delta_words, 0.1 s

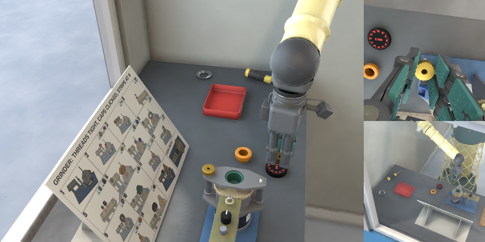R 188 587 599, 0 100 -1, -42 0 -91, 23. Base. Camera 760, -3 63 78, 100 5 0

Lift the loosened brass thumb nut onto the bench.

R right 11 down 29 away 12 cw 9 close 23 B500500500
